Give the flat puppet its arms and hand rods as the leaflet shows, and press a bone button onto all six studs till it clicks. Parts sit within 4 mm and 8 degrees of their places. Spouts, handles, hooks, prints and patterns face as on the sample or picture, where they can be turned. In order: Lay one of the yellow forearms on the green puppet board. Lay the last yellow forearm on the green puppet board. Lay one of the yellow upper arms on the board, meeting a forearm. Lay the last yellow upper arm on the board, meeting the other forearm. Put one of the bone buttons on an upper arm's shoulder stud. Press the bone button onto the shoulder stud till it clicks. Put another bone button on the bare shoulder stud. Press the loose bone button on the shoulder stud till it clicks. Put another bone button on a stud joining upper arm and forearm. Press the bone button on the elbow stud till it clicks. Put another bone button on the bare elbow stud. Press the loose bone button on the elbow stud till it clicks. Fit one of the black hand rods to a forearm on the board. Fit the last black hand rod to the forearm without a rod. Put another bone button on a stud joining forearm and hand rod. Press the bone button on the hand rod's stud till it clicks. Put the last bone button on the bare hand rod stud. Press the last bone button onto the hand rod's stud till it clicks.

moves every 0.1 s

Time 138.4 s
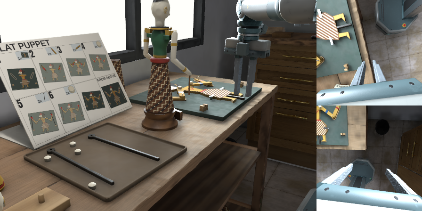C518 R662527610500600500564500577128e713472677 L572575494499600501580501440028e596502412

L520499473
hold
hold
hold
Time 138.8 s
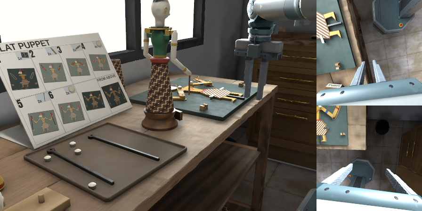C518 R662527610500600500564500577128e713472677 L577574487500600501580501440028e602500406

hold
hold
B500502500
B500509500
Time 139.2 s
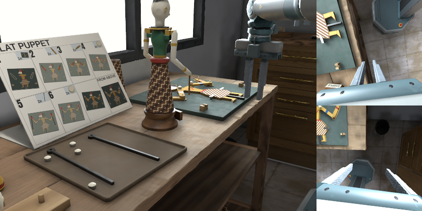C518 R662527610500600500564500577128e713472676 L577574487500600500580500440028e602500406

L501499499 B500519499
B499530499
B499539499
B499547500
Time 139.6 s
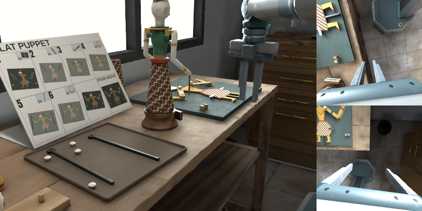C518 R655527601500600500564500577128e706472667 L570574478500600500580500440028e594500397

B499554500
B498559499
B498563498
B499565499
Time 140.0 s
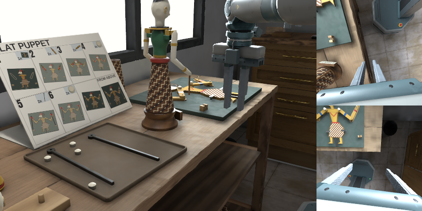C518 R639527581500600500564500577128e691472647 L553574458500600500580500439028e578500377

B499567499
B498566499
B498564499
B499560500
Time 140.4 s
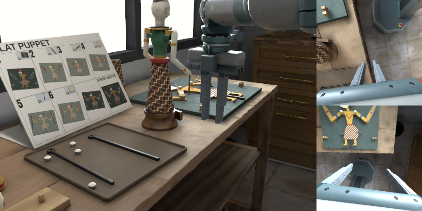C518 R621527558500600500565500576128e673472624 L535575436500600501579500439028e559500355

B499555499
B499549499
B499541499
B499533500
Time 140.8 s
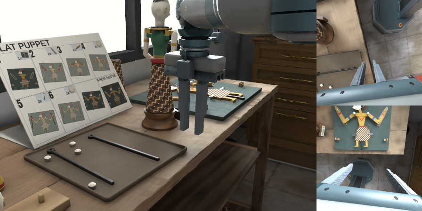C518 R607527541500600500565500576128e660472608 L521575419500600501579500439028e545500338

B499523500
B500513500
hold
hold
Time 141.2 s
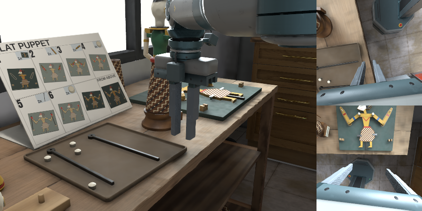C518 R603527536500600500565500576128e655472602 L516575414500600501579500439028e541500333

hold
hold
hold
hold
